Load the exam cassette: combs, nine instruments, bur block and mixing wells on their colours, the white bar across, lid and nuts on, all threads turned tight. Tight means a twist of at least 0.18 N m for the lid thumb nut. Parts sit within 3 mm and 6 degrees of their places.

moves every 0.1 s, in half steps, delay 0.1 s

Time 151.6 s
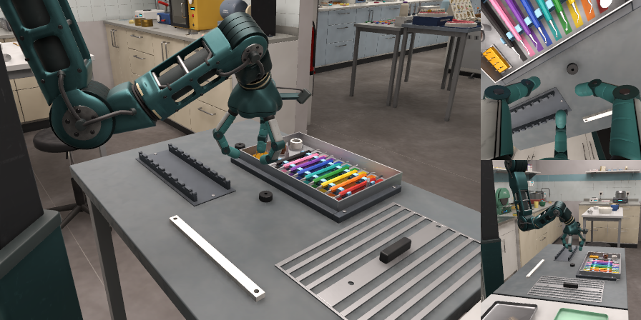C524 R504580424497600504460502408052t500458650i526515637m474515637e437548394

R469500415496520498500t500511489i497498500m503498500
R471500416496522498500t500510494
R469500417496524498500t500508498
R470500417496526498500t500496503i497498498m503498498
R470500417496528498500t500493502i499500500m501500500
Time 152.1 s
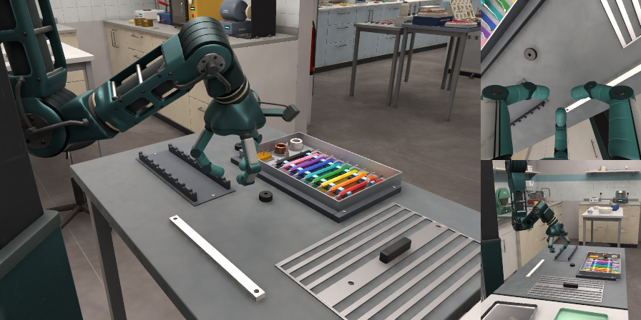C524 R495580402498600503443501418035t500473637i522513637m478513637e425549392

R470502419496530498500t500500499
R473506423496530500500t500506498
R477514433496526500500t500507498
R481522448498520499500
R487532464498514499500
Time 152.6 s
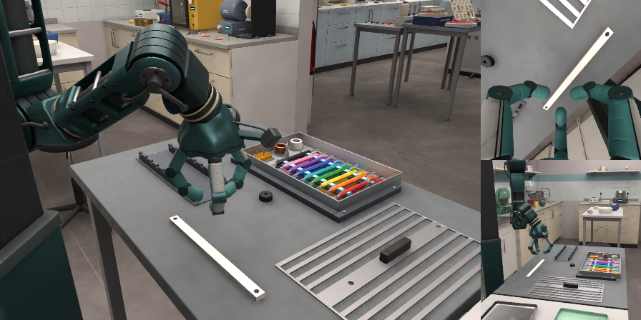C524 R488582382500600501425500434034t500474637i522512637m478512637e418549395

R492538477498510499500
R497542488
R498544495
R498540499
R500532500
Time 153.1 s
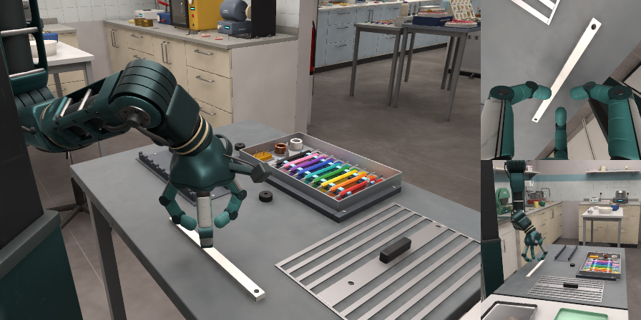C524 R487592378500600501421500439033t500475637i522512637m478512637e415548397

R502520501
R500510500
hold
hold
hold
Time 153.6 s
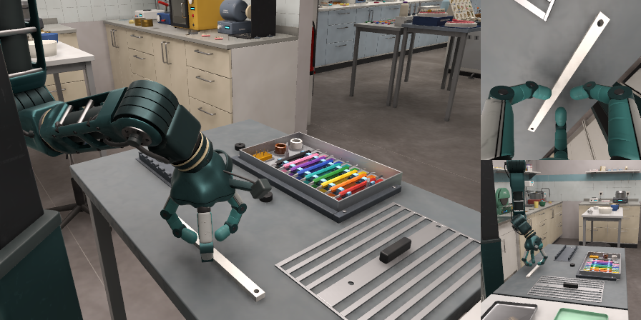C524 R487596378500600500421501439033t500475637i522512637m478512637e415548398

R500512504
R501522507499500502500
R500526504
R499522502
R500518500
R500512500
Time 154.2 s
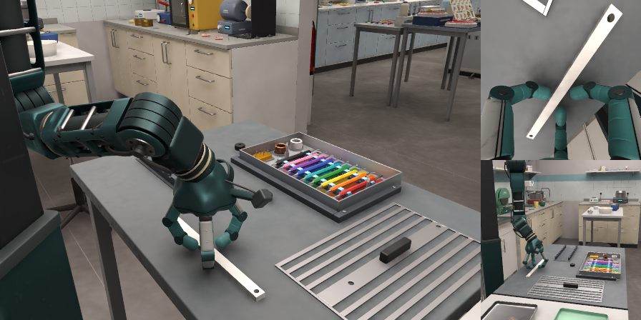C524 R487601379499600500421500439033t500475637i522512637m478512637e414548398

R500506500
hold
Ri501500500
Rt500502500i498499500m502499500
R500504500t500507500i493496500m507496500
Rt500503500i498499500m502499500
Rt500502499i497498498m503498498
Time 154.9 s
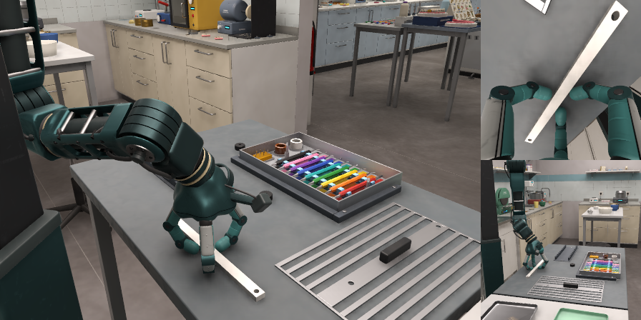C524 R487602379500600500421500439025t500479636i518511636m482511636e414548398

Rt500502498i495497497m505497497
Rt500504498i494497497m506497497
hold
Rt500505498i496498498m504497498
hold
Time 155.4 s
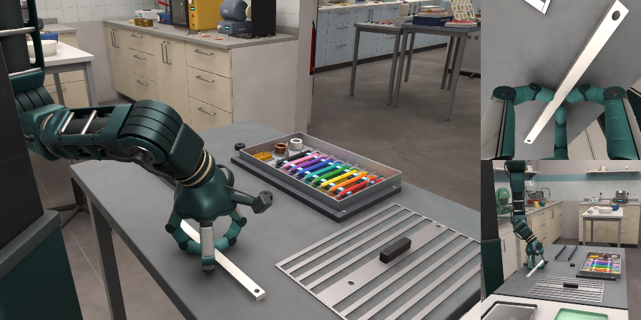C524 R487603379500600500421500439020t500480635i515509635m485509635e414548398

hold
R500488500i496497498m504497498
R500472500
R502448501
R503432503
R516432518500496500500
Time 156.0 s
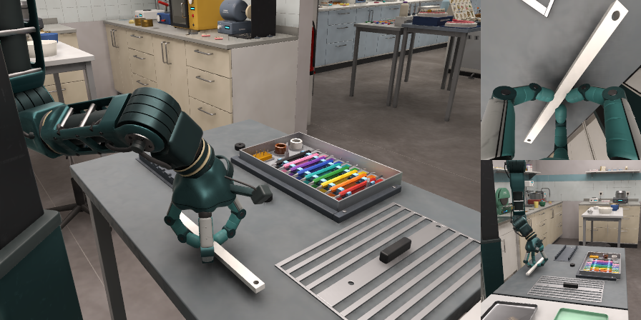C524 R487595379500600500421500439020t500480635i515509635m485509635e415548397

R532442538500492500500
R552466562500488500500
R566486579500488500500
R573498588500490500500
R573500588502492501500
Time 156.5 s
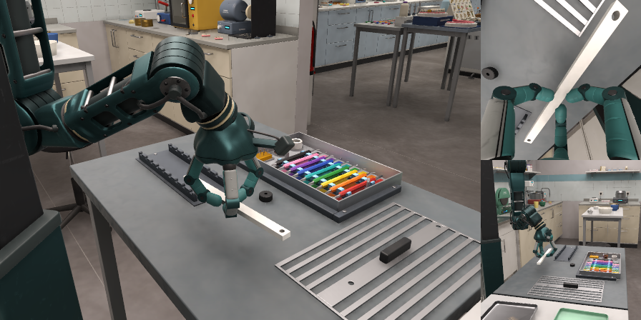C524 R498585393500600499426499432019t500480635i515508635m485508635e426549392

R573500588
R571500588501498498500
R573500588501500498500
R574500587501504498500
R572500586501506498500
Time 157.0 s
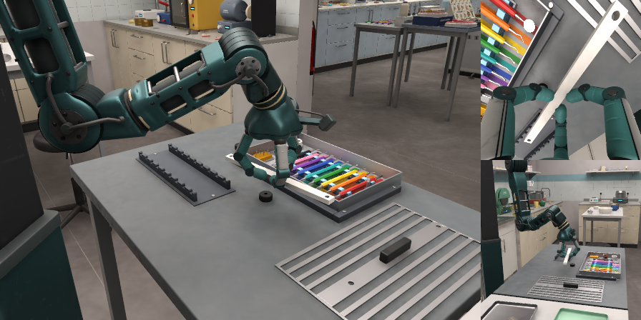C524 R517585416499600499428499431019t500480635i515508635m485508635e445547395

R571500588503508499500
R571500588503508499500
R572500586501510498500
R564504578501510498500
R553510564501510498500
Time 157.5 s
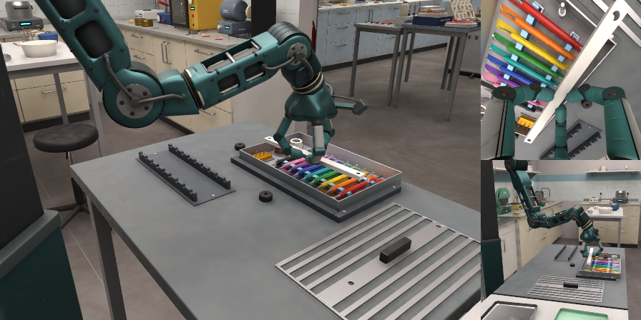C524 R536585438499600499423499436019t500480635i515508635m485508635e464539406

R534518541
R516522518
R506516502501502498500
R501506498
R499500497501500498500
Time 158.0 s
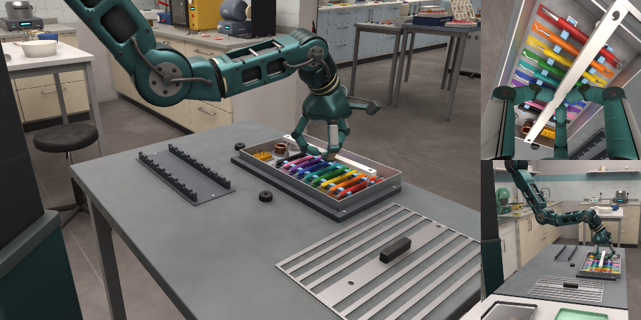C524 R543589446500600500420499439019t500480635i515508635m485508635e468536410

R498500499
hold
hold
R498504499
R497506497
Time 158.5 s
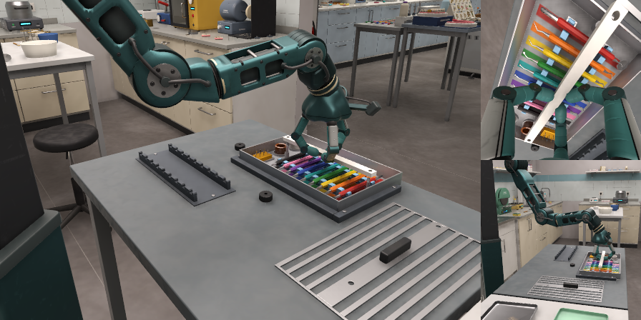C524 R543590446500600500421500439019t500480635i515508635m485508635e467536409

R499508497
R500508500
R500508500
R500508500
R500506500
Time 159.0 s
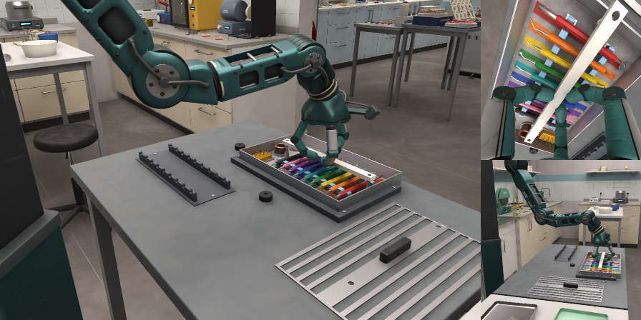C524 R542592445500600500421500439019t500480635i515508635m485508635e467536409

R500504500
R500502500
R500502500
R498502499
R497502501
